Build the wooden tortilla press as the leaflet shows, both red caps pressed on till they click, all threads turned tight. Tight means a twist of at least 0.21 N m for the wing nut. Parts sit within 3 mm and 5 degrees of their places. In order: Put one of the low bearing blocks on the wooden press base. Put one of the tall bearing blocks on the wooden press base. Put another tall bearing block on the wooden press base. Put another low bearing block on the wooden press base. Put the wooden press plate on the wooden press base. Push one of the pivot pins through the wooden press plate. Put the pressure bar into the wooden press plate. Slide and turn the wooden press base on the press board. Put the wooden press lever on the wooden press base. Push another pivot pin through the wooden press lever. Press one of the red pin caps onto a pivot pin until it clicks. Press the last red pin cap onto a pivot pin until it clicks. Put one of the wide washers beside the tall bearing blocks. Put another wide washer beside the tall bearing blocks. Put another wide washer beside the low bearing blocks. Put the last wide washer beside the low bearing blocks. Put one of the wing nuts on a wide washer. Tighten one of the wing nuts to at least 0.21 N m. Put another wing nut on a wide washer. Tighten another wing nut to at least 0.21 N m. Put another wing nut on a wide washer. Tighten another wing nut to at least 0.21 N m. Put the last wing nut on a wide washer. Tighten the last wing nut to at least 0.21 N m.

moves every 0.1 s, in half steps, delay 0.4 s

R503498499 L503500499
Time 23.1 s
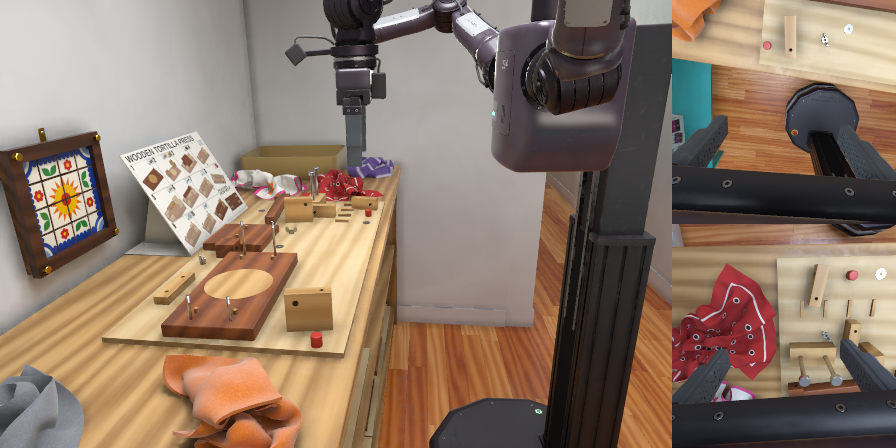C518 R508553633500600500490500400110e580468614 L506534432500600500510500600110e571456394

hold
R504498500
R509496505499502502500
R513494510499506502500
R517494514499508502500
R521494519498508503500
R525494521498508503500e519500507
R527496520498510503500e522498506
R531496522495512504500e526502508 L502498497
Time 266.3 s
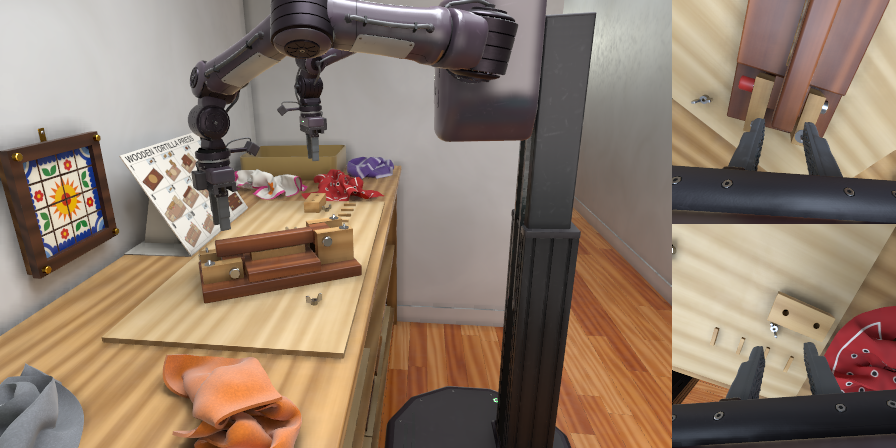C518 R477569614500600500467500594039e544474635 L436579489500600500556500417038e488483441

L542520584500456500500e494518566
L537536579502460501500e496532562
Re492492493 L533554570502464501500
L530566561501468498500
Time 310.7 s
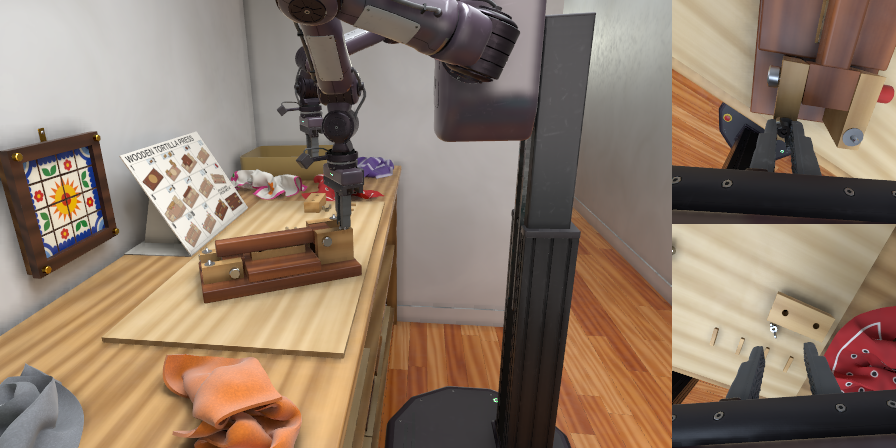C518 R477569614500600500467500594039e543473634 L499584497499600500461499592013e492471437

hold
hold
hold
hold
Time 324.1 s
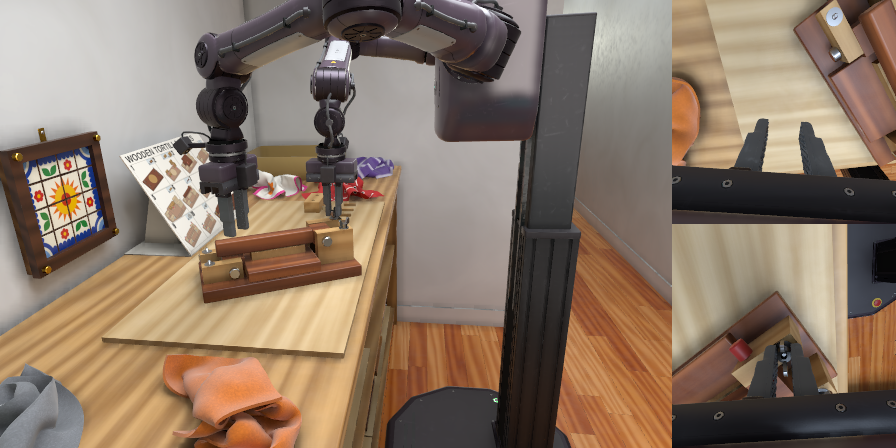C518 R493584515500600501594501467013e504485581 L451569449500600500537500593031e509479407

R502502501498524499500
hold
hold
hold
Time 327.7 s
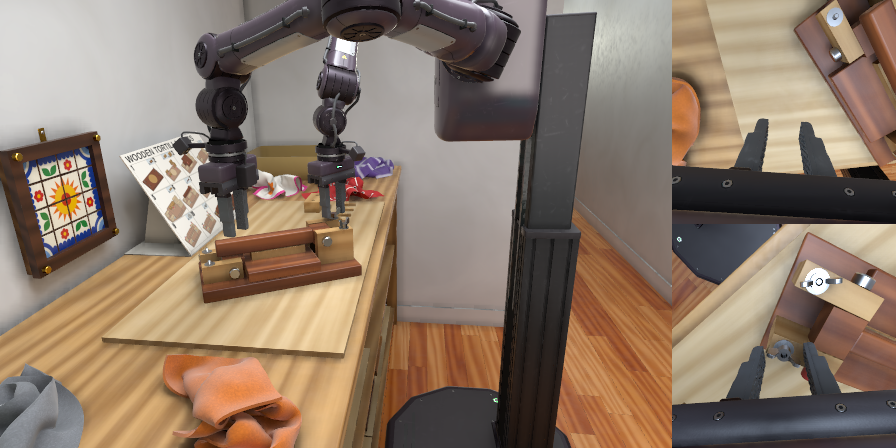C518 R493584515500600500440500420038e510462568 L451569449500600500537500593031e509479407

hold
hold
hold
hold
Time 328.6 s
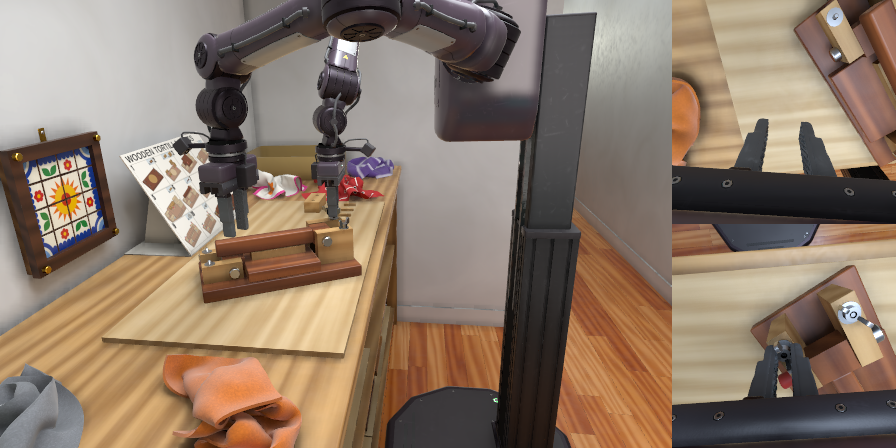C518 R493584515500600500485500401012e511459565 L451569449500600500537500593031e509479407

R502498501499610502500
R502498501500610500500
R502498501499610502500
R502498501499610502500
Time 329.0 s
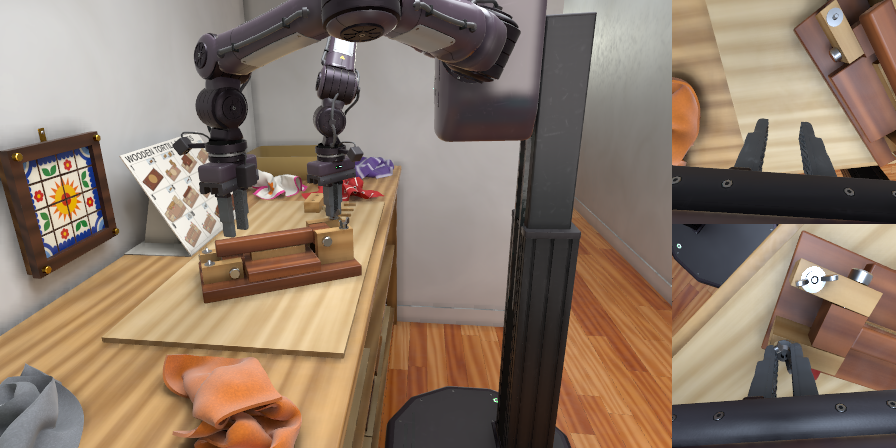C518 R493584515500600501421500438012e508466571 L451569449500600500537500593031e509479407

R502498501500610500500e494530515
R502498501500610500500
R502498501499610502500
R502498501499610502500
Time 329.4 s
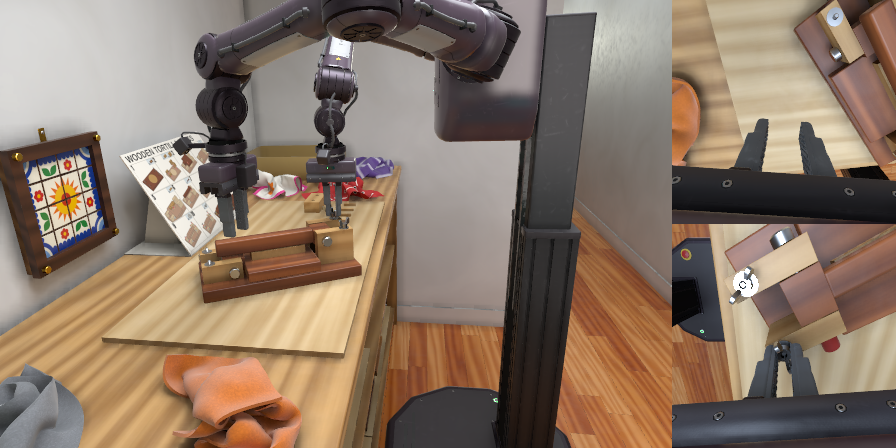C518 R493584515500600500401500517012e506474576 L451569449500600500537500593031e509479407

R502498501500610500500
R502498501500610500500e497524505
R502498501499610502500e499504497
R502498501500610500500e500498500
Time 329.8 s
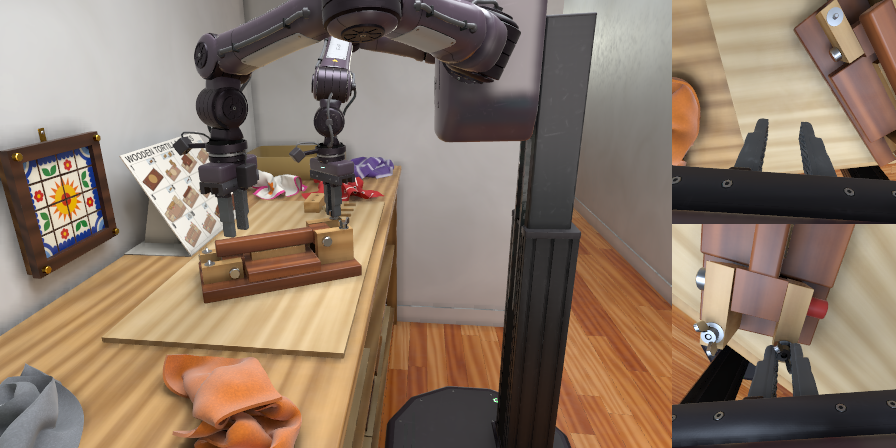C518 R493584515500600500447500585012e504481580 L451569449500600500537499593031e509479407

R502498501500610500500e500496496
R502498501500610500500e500500500
R502498501500610500500e500498493
R502498501500610500500e499502497
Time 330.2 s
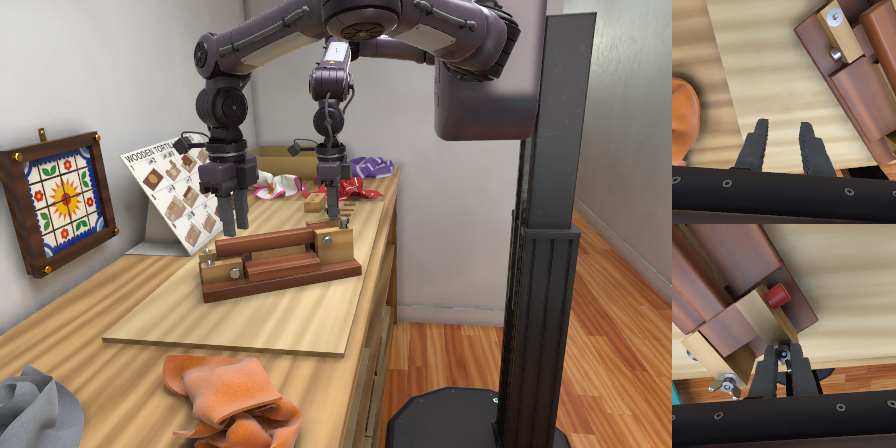C518 R493584515500600500527500596012e504486582 L451569449500600500537500593031e509479407

R502498501500610500500e499502497
R502498501500610500500e500502500
R502498501500610500500e500498496
R502498501500610500500e499504497
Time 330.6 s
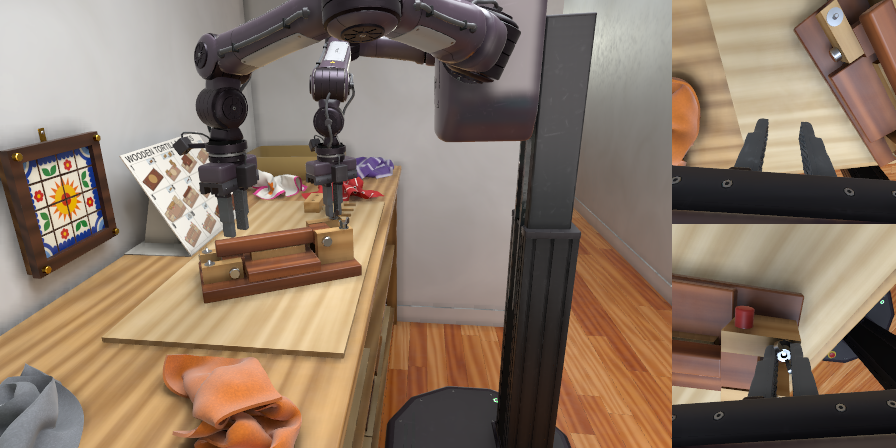C518 R493584515500600500589500545012e504485582 L451569449500600500537500593031e509479407

R502498501500610500500e499502497
R502498501500610500500e499508502
R502498501500604500526
R502498501500564500500
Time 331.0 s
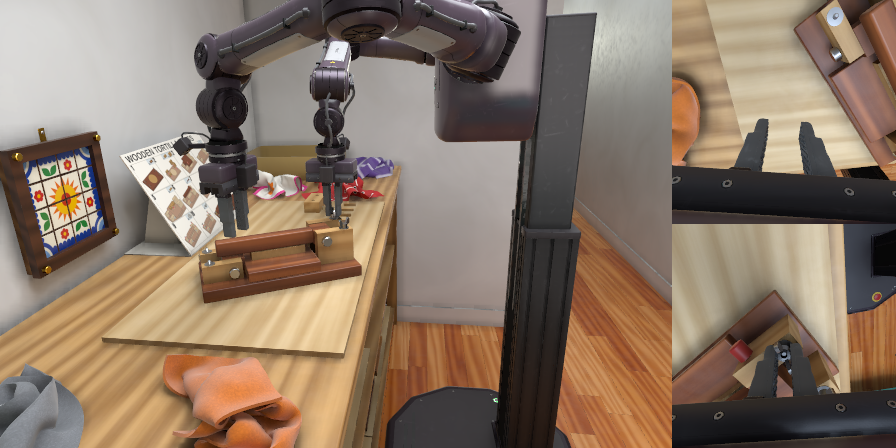C518 R493584515500600500593500464012e504485582 L451569449500600500537500593031e509480407

R502498501500522500500
hold
hold
hold
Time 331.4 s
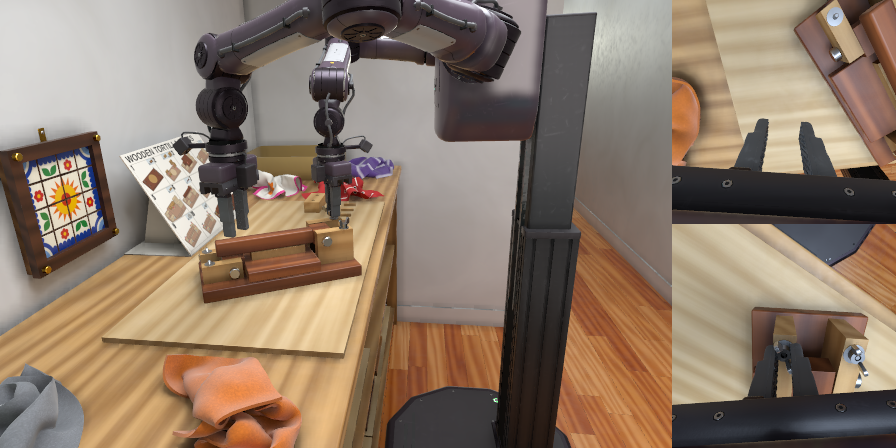C518 R493584515500600500538500407012e504488583 L451569449500600500537500593031e509479407

R505500503500492500500
R503500502500454500500e501482491
R502498501500412500500
R502498501500394500500
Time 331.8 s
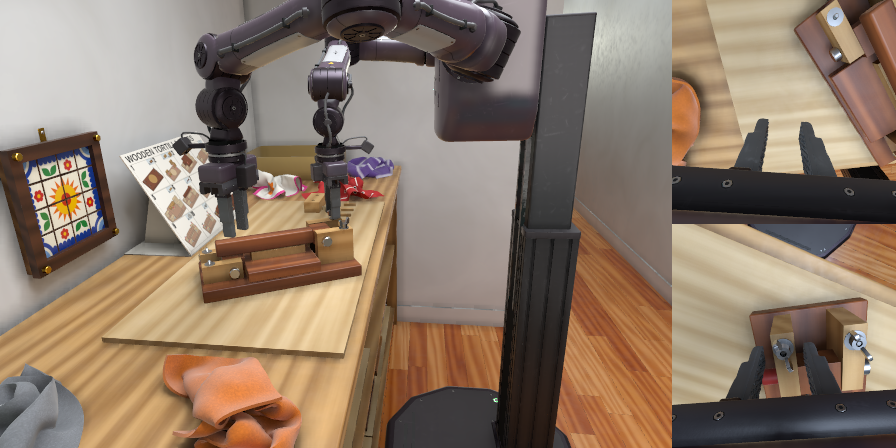C518 R493584515500600500528500404038e504489583 L451569449500600500537500593031e509479407

R503498502500390500500e503470488
R503498502500390500500
R502498501499390502500e505466484
R503500502500390500500
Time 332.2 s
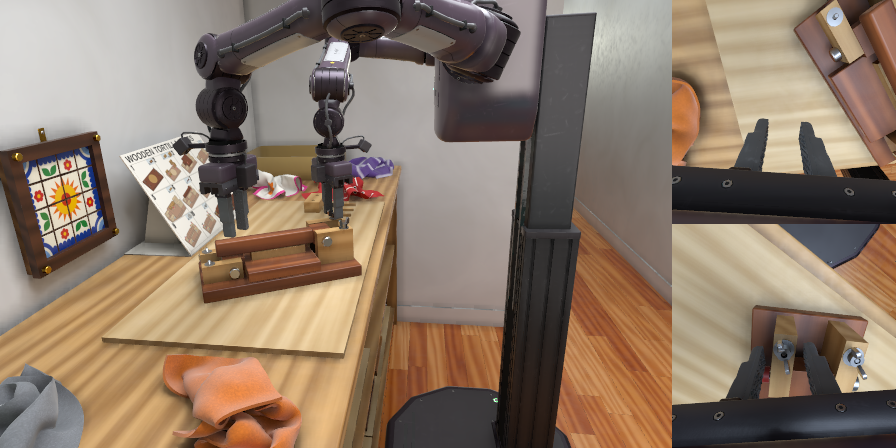C518 R493584515500600500550500414038e504485582 L451569449500600500537500593031e509479407

R502498504500390500500
R502498501500390500500e508468479
R502498501500390500500
R502498501500390500500e510466475
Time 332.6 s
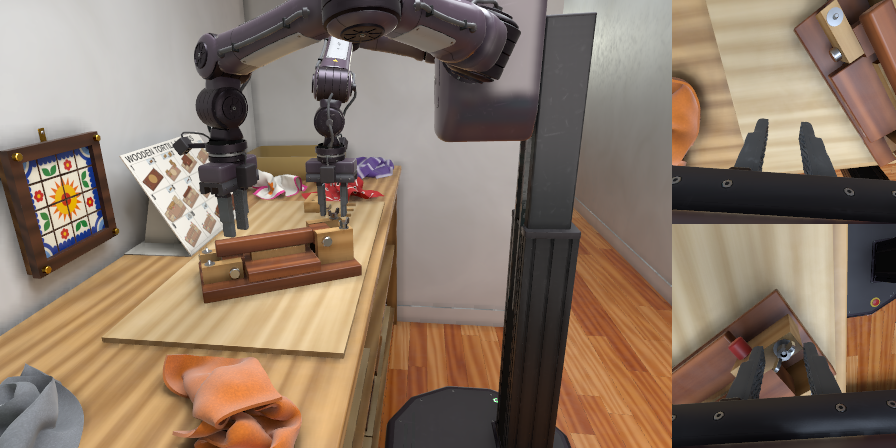C518 R493584515500600500598500479038e505478579 L451569449500600500537500593031e509479407

R503498502500390500500
R503498502500392500500
R503500502498390499500e513470473
R501498503498390499500e509478480
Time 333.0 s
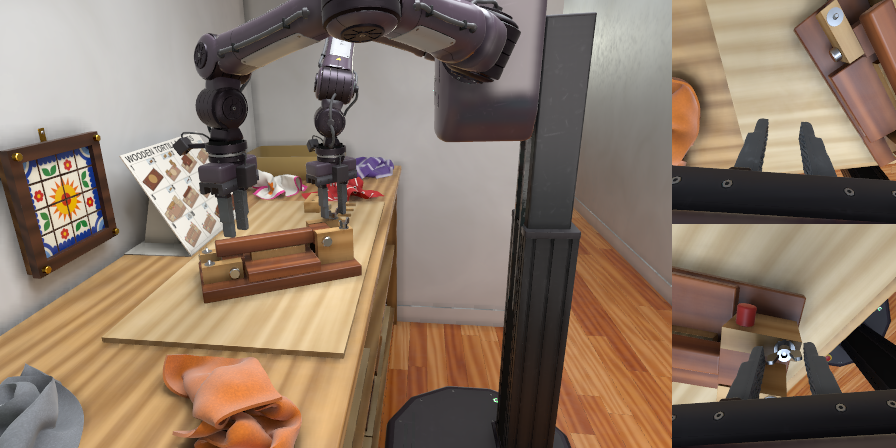C518 R493584515500600501575500567038e506471575 L451569449500600500537500593031e509479407

R502498501500390500500e505488487
R502498501499390502500e500500496
R503500502499390502500e498506503
R501498503500392500500e499504502
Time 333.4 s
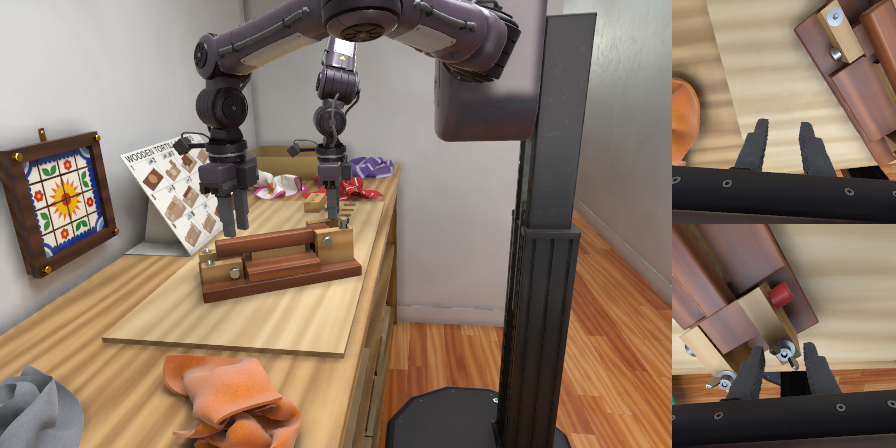C518 R493584515500600500500500600038e509464569 L451569449500600500537500593031e509479407

R501498503500392500500e498504499
R502498501500390500500e498502499
R503500502500390500500e499502497
R503500502500390500500e499502497
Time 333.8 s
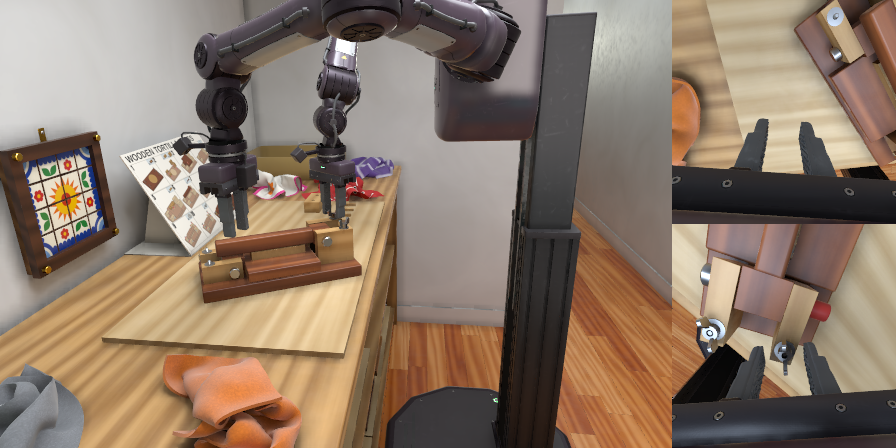C518 R493584515500600500426500567038e510462568 L451569449500600500537500593031e509479407

R502498501500390500500e499502497
R502498501500390500500e499502497
R503498502500390500500e499502497
R503498502500390500500
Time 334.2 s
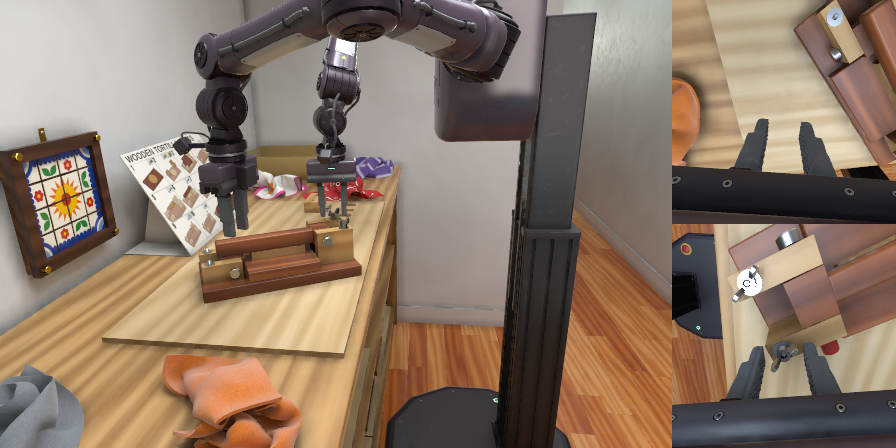C518 R493584515500600500400500501038e510462568 L451569449500600500537500593031e509479407

R502500501500398500462
R502500501500436500500
R503498502
hold
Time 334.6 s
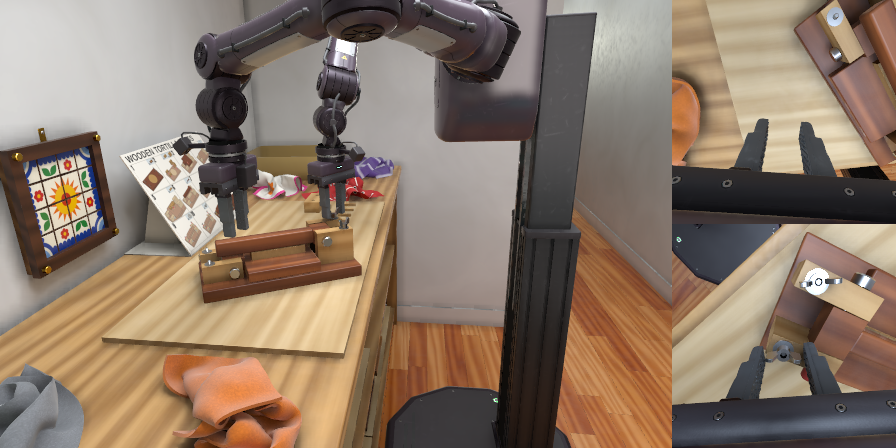C518 R493584515500600500440500420038e510462568 L451569449500600500537500593031e509479407

R502498501500500500500
hold
hold
hold
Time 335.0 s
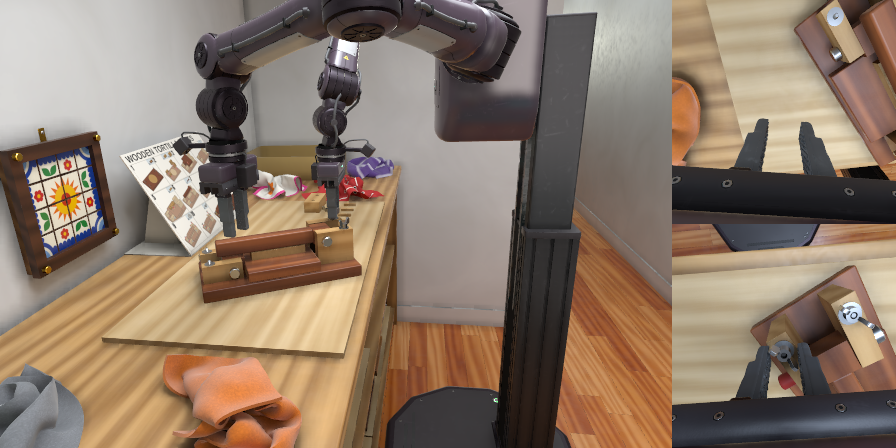C518 R493584515500600500485500401019e512459564 L451569449500600500537500593031e509479407

R502498501500548500500
R502498501500594500500
R502498501500608500500
R502498501499610502500
R502498501499610502500
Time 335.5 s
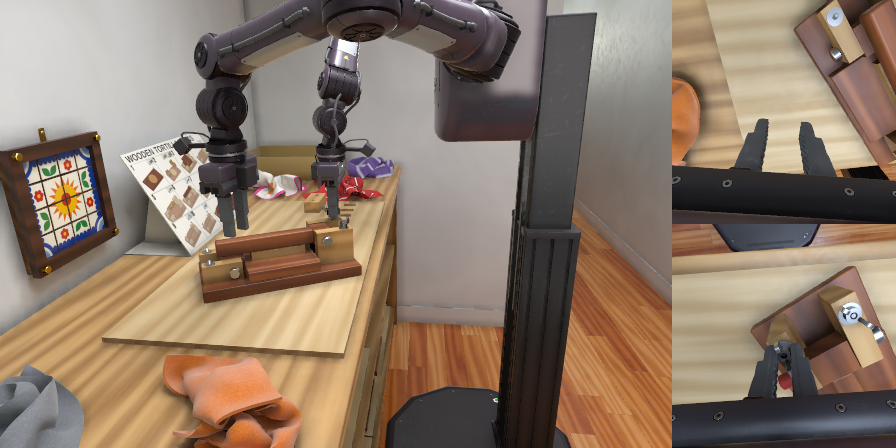C518 R493584515500600500486500401012e512459564 L451569449500600500537500593031e509479407

R502498501500610500500
R502498501500610500500
R502498501500610500500
R502498501500610500500
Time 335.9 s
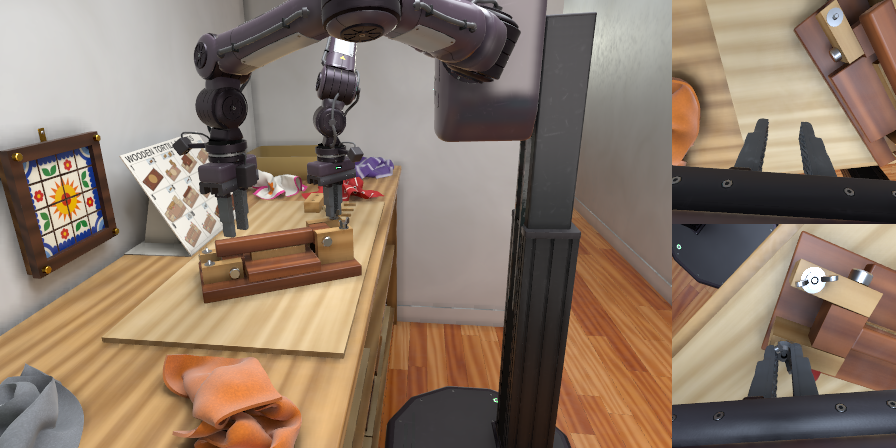C518 R493584515500600500421500439012e508465571 L451569449500600500537500593031e509479407

R502498501500610500500
R502498501499610502500e495528513
R502498501499610502500
R502498501500610500500
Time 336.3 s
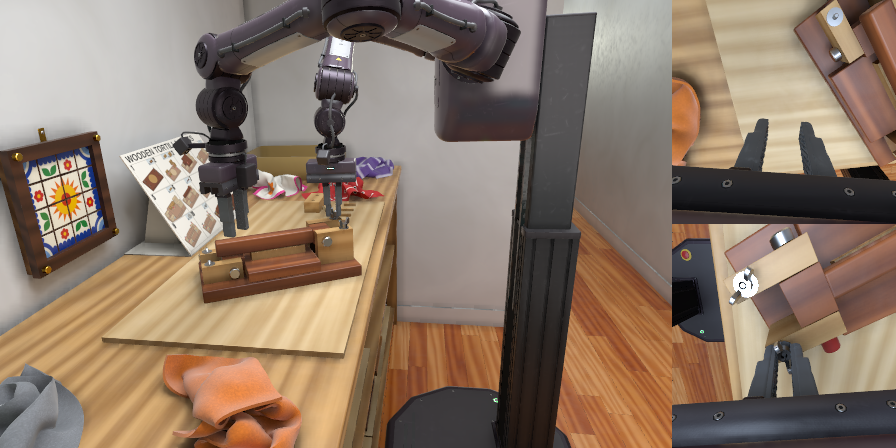C518 R493584515500600500401500517012e506473576 L451569449500600500537500593031e509479407

R502498501500610500500
R502498501500608500500
R502498501500610500500e499508502
R502498501500610500500e499502497
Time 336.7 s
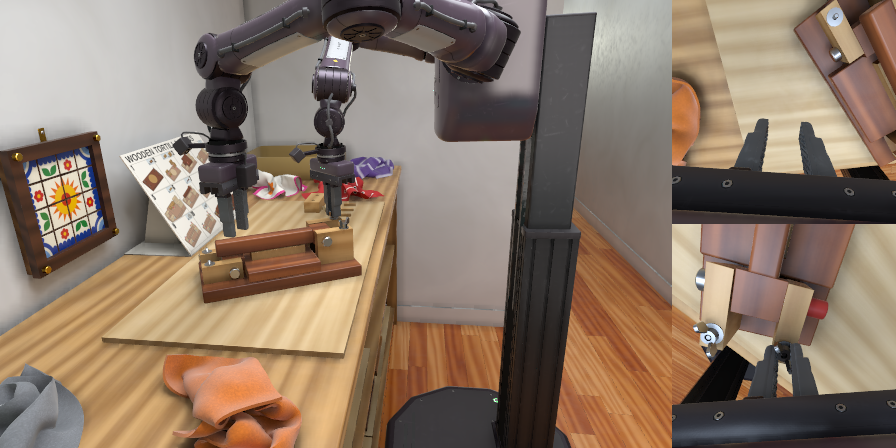C518 R493584515500600500438500579012e504480580 L451569449500600500537500593031e509479407

R502498501500610500500e500494496
R502498501500610500500
R503498499500610500500e500498493
R502498501500610500500e500500493
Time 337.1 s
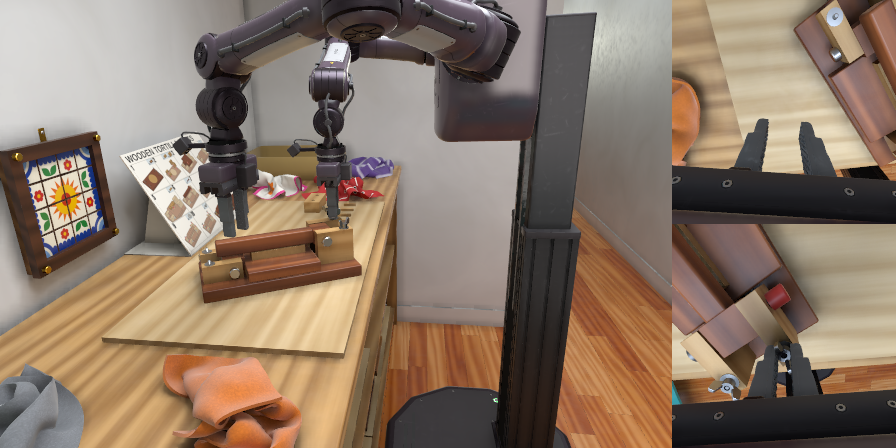C518 R493584515500600500527500596012e504486582 L451569449500600500537500593031e509479407

R503498499500610500500e500492496
R502498501500610500500
R502498501500610500500e500496496
R502498501500610500500
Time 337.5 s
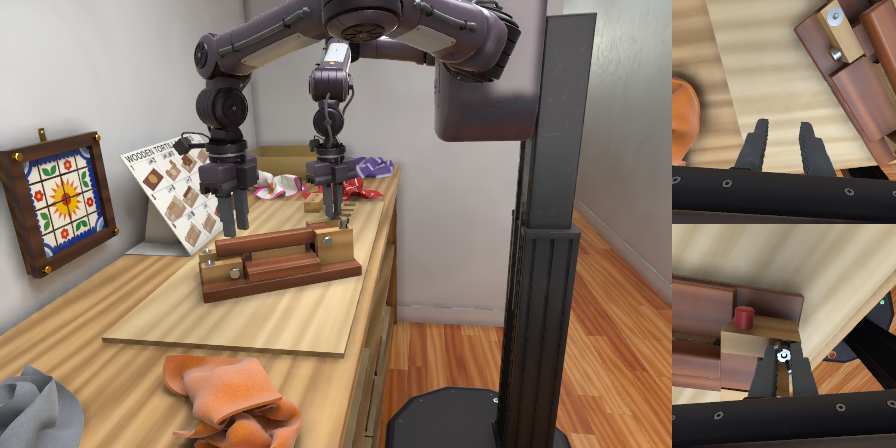C518 R493584515500600500590500545012e504486582 L451569449500600500537500593031e509479407

R502498501500608500500e500502493
R502498501500610500500e500500493
R502498501500602500526
R502498501500564500500
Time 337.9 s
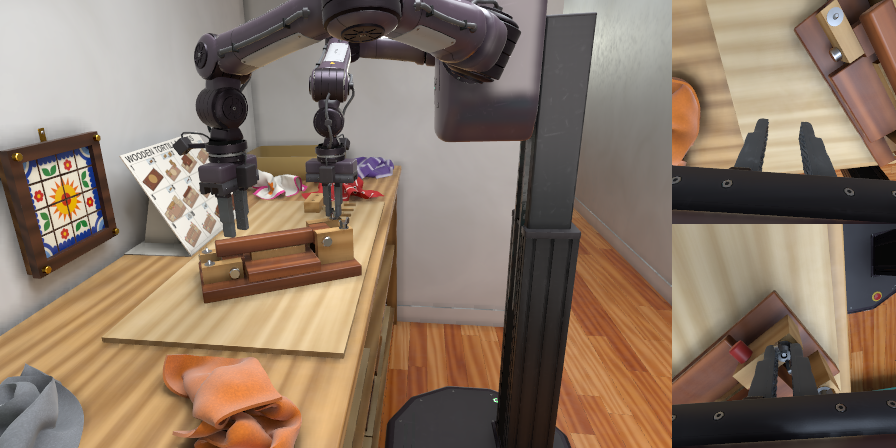C518 R493584515500600500593500463012e504486582 L451569449500600500537500593031e509479407

hold
hold
R502500501500500500500
R504500500
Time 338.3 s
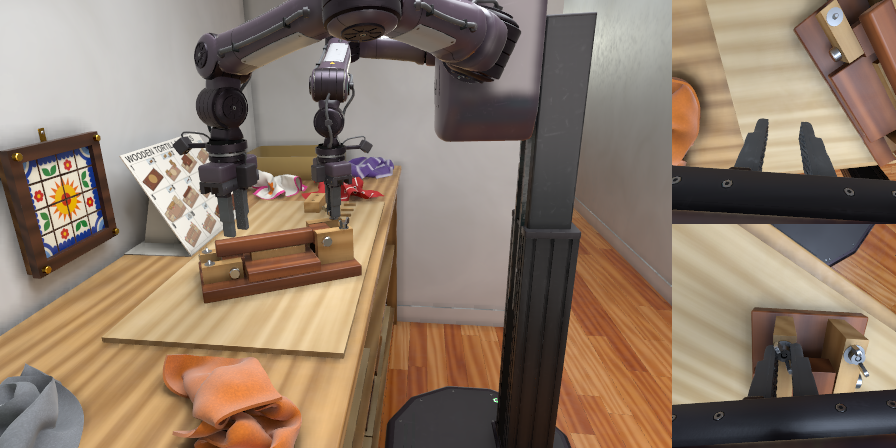C518 R493584515500600500538500407012e504487583 L451569449500600500537500593031e509479407

R504500500500492500500
R503498502500452500500e501482491
R503498502500412500500
R503498502500394500500
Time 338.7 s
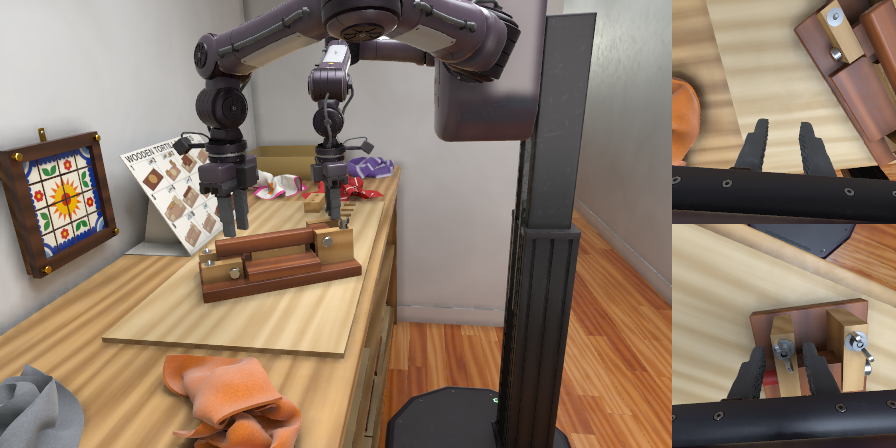C518 R493584515500600500528500404037e504488583 L451569449500600500537500593031e509479407

R503498502500390500500e503468483
R502498504500390500500
R501498503499390502500
R502500501499390502500e506468482
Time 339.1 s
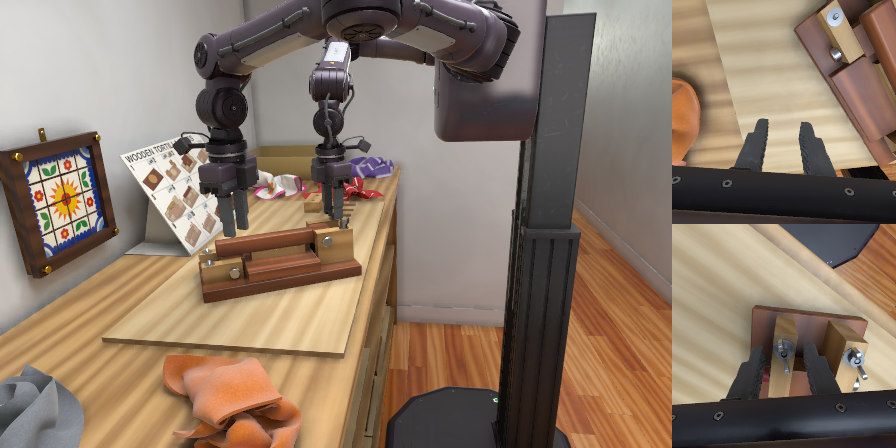C518 R493584515500600500551500414038e504485582 L451569449500600500537500593031e509479407

R502500501500390500500
R503498502500390500500
R503498502500390500500e509466477
R503498502500390500500
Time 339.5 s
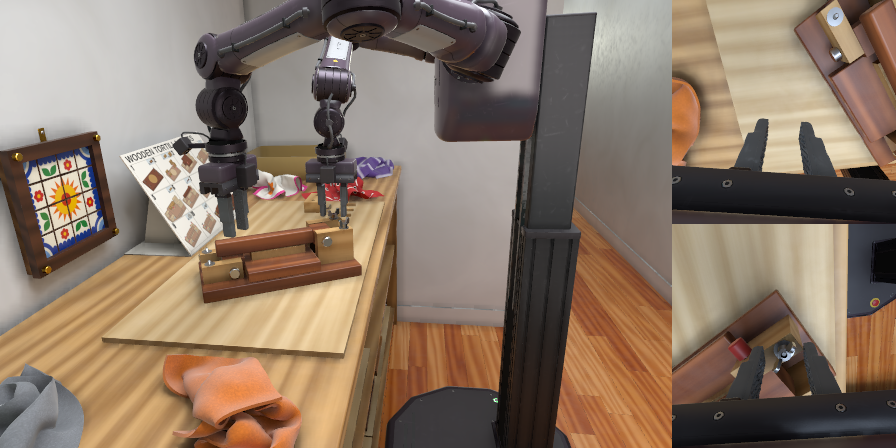C518 R493584515500600500599500490038e505478579 L451569449500600500537500593031e509479407

R502498501500392500500
R502498501500392500500e513468473
R503498502500390500500
R503498502499390502500e507484483
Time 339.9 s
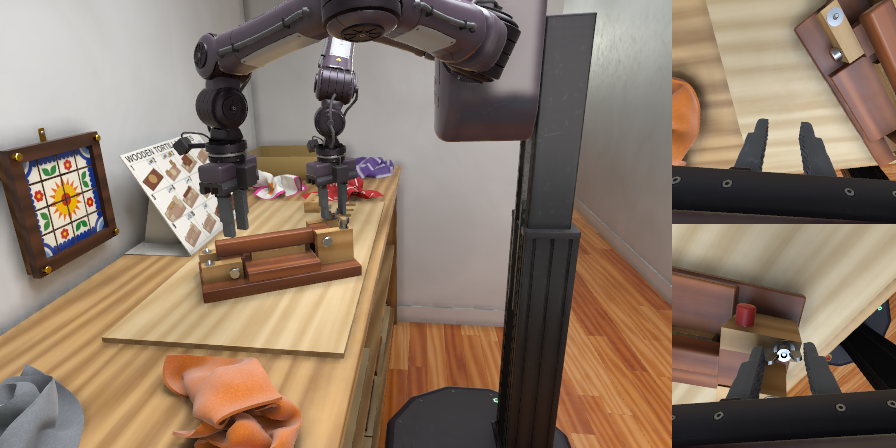C518 R493584515500600500574500567038e506471574 L451569449500600500537500593031e509479407

R502498501498390499500e502492492
R501500503500390500500e500500496
R501500503500390500500e497506501
R502498501500390500500e496508502
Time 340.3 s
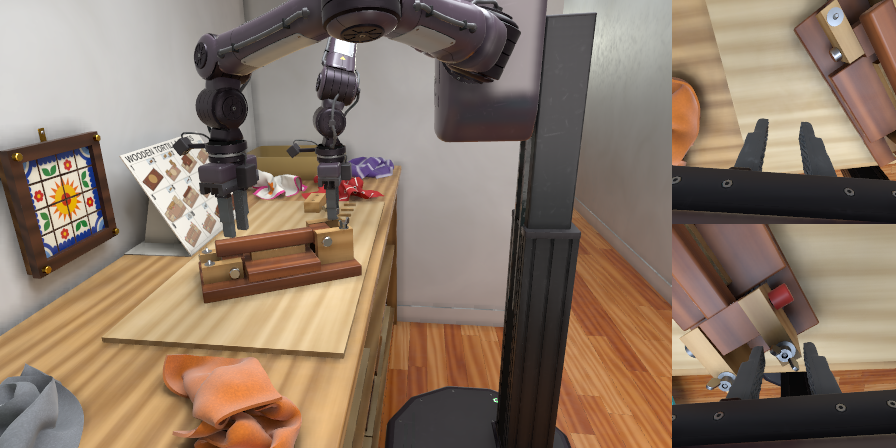C518 R493584515500600501501499600038e509464568 L451569449500600500537500593031e509479407

R502498501500390500500e500498500
R503498502500390500500e500502500
R503498502500390500500e498504503
R503500502500390500500e499500497
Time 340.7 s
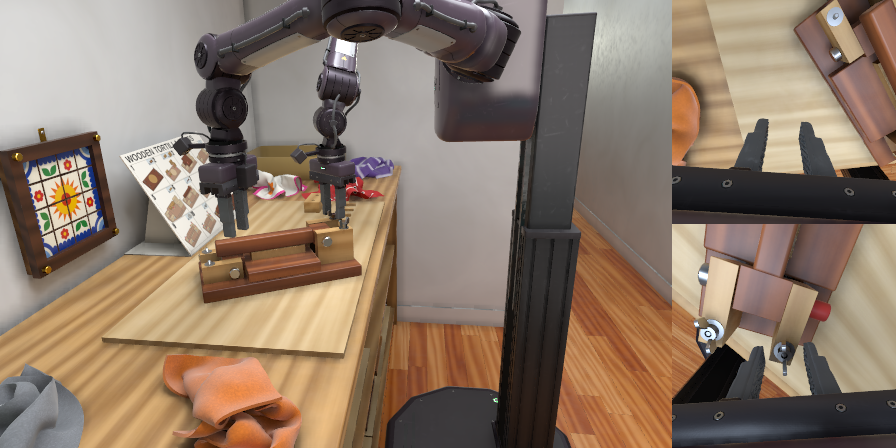C518 R493584515500600500426500568038e510463568 L451569449500600500537500593031e509479407

R502500501500390500500e499500497
R502498501500390500500e497504501
R502498501500390500500e500498496
R503500502500390500500
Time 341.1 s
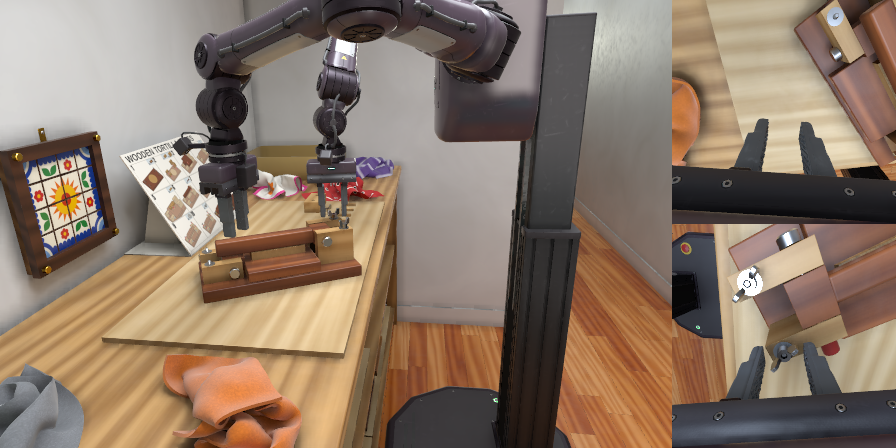C518 R493584515500600500400500491038e510463568 L451569449500600500537500593031e509479407

R503500502500398500462
R502498501500436500500
hold
hold
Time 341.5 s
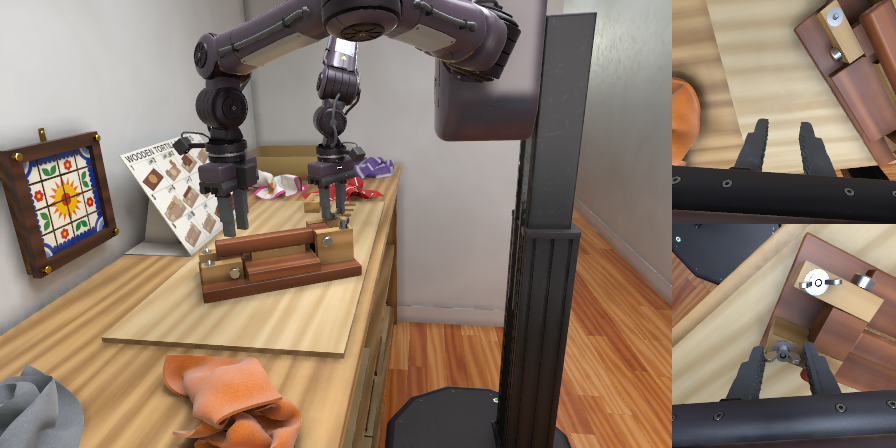C518 R493584515500600500432500426038e510462568 L451569449500600500537500593031e509479407

hold
R502498501
R502498501500500500500
hold
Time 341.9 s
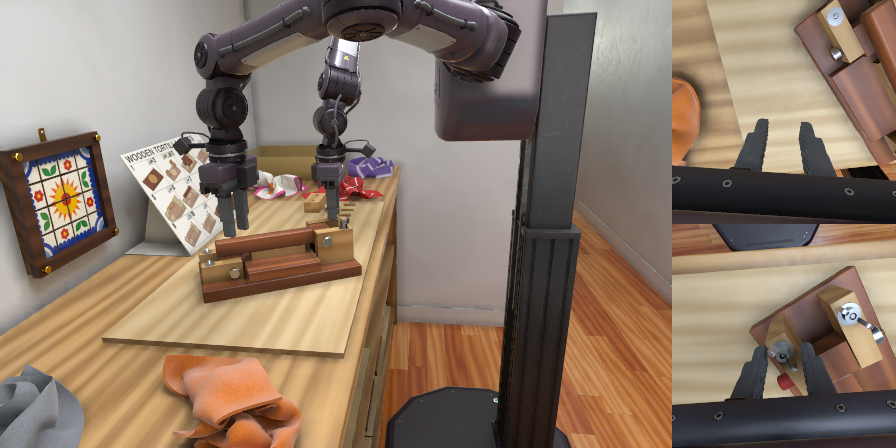C518 R493584515500600500485500401033e512459564 L451569449500600500537500593031e509479407

hold
R502498501500546500500
R502498501500594500500
R502498501500610500500
R502498501500610500500
